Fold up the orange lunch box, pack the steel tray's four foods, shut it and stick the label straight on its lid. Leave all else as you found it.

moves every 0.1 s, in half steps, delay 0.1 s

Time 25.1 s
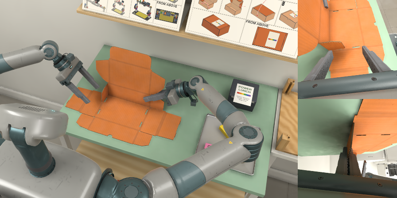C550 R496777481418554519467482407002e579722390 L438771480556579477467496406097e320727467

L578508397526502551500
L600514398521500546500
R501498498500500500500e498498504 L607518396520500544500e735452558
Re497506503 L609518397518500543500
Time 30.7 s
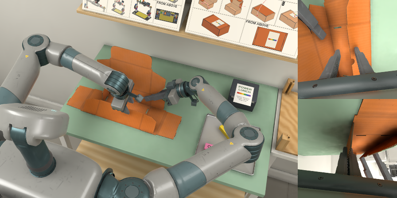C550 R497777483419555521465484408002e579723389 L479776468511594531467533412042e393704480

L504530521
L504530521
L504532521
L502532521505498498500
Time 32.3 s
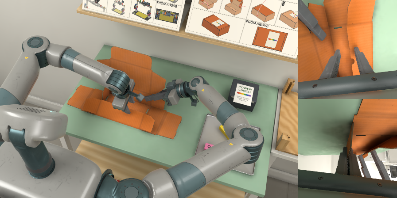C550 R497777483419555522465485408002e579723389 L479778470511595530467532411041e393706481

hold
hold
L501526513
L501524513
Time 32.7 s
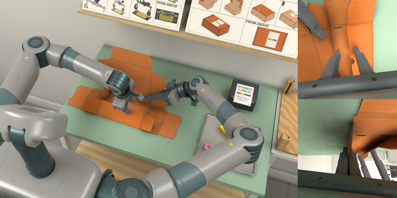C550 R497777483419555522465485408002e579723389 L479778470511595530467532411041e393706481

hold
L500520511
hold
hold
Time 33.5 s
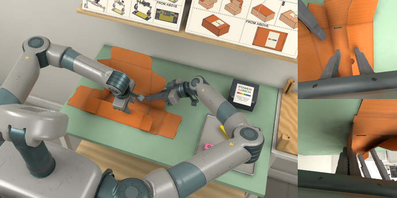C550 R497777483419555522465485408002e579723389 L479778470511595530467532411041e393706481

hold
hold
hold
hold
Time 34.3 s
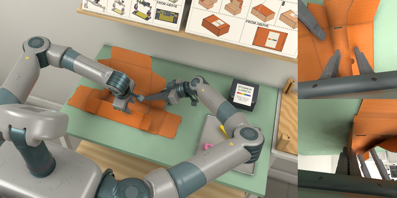C550 R497777483419555522465485408002e579723389 L479779470512594531467533411041e393707481

hold
hold
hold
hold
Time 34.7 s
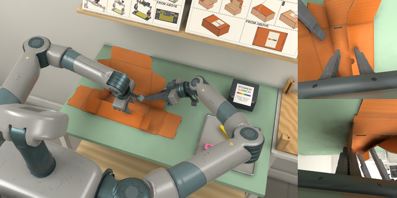C550 R497777483419555522465485408002e579723389 L479779470512594531467533411041e393707481

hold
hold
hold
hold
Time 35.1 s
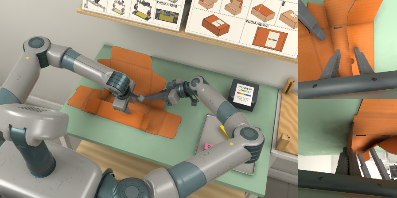C550 R497777483419555522465485408002e579723389 L479779470512594531467533412041e393707481

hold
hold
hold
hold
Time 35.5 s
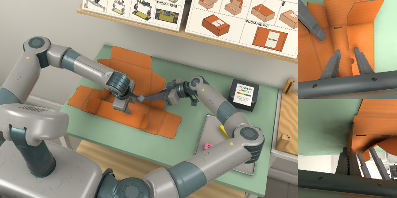C550 R497777483419555522465485408002e579723389 L480779471512594531467533412041e393707481

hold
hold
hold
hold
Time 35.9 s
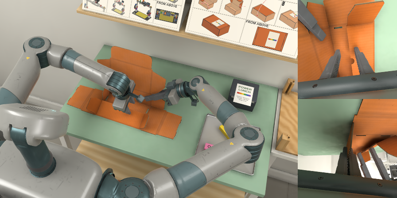C550 R497777483419555522465485408002e579723389 L480780471512594531467533412041e393707481

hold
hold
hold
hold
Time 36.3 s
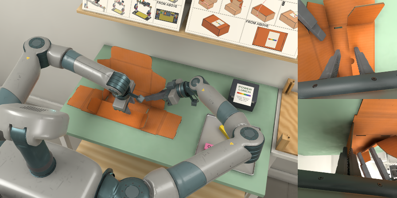C550 R497777483419555522465484408002e579723389 L480780471512594531467533412041e393707481

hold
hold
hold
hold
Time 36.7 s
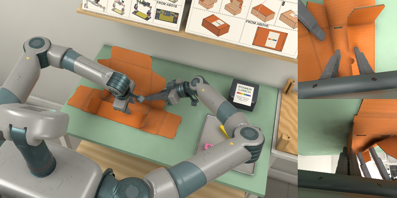C550 R497777483419555522465484408002e579723389 L480780471512594531468533412041e393707481

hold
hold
L488464477497500503515
L473428447489500504500e495452498
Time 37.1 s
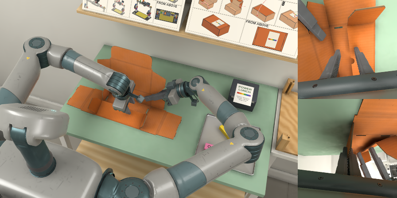C550 R497777482419555521465484408002e579723389 L480780471512594531468534412045e393707481

L446412419476500509500e478446499
L419414412467500511474e451450502
L388430426463500514500
L363446444464500512500
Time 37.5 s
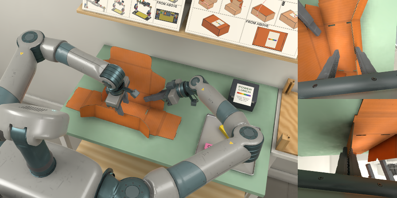C550 R496777481418554519467482407002e579723390 L471767460507598519467521408033e390700481

L349466455472500509500
L342484456481500509500
L340496456486500507500
L343504455489500506500
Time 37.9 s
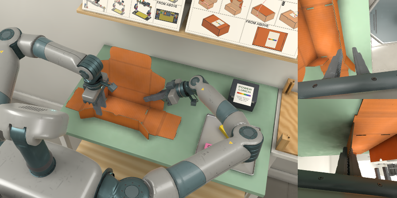C550 R496777481418555518467482407002e579723390 L448762452503600506466506406030e371697481

L353524461
L372548468492500503500
L415588484494500504500
L459612504
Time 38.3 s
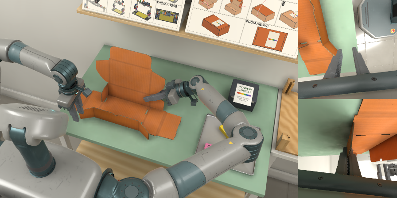C550 R496777481418555519467482407002e579723390 L425767447502600502466502406030e349701479

L496594540e484562497
L515554570499500502540
L524520594500500500540
R499498497503500499500 L528506600500500500540
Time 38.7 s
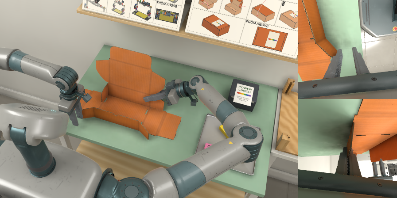C550 R496777482418555519467482407002e579723390 L424780454500600499466499406044e343711478

R498498495508500497500 L541500586503500499512
R498498490513498495500 L553498563
R499498488518498495500 L571498527503500499500
R497498488518498493500e509494484 L581498494
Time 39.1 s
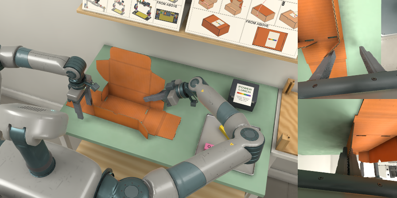C550 R496777481419555522465487407002e580723388 L431781467500600499466499406071e346712479

R497498488518498493500 L584498469
R496498489518498493500 L578498458
R497498492515500496500 L556498463
L535498474501500498460
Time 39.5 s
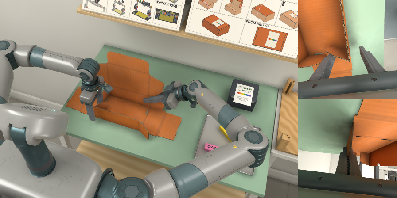C550 R496777480421555527466497406002e582722385 L444781463500600500466500406071e360712481

L517498486500500500460
L505500493500500500460
L500500496500500500469
hold
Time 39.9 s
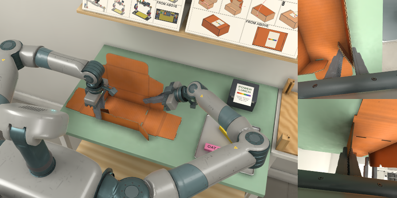C550 R496777479422555528466499406002e582722384 L447781461500600500466500406011e365712482

hold
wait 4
R497496497
hold
hold
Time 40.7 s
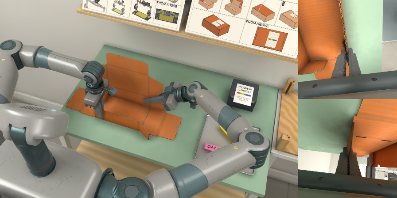C550 R496777479422555528466500406002e582722384 L447781461500600500466500406007e365712482

R496496498
L500498500
hold
hold
L500498500501502498512
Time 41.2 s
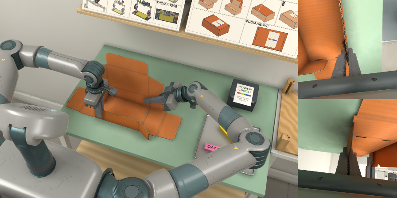C550 R496777479422555529465500406002e582722383 L447781461500600500466500406007e365712482

hold
hold
L497500497500500500500
L473498508500500500525
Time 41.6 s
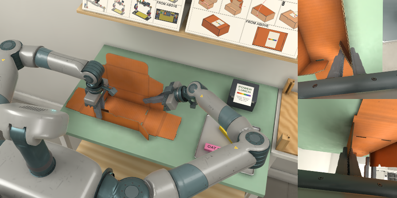C550 R496777479422555528466499406002e582722384 L448781461500600500466500406019e365712482

L427498527e419494490
L392494555498500495475
L381484581495500487500
L388476599492500479500
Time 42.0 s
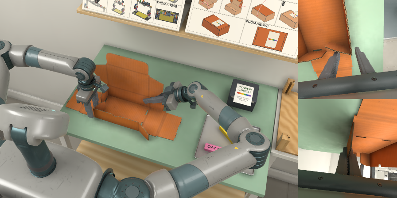C550 R496777479422555528466499406002e582722384 L437780466501600500466500406044e355712481

L400470613491500472500
L399478609488500464500
L394494597484500456500
R499498497502500501500 L390522576484498451480
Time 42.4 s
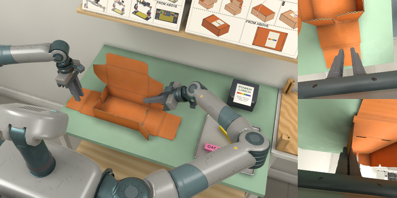C550 R496777479422555528466499406002e582722384 L420777484518598492465499406020e328714472

R501496498504500506500 L399552556484498451500e372548408
R503496497506500511500 L424558534489498460500e413538431
R506496496507500514500 L460542515
R508496497505500513500 L497520501
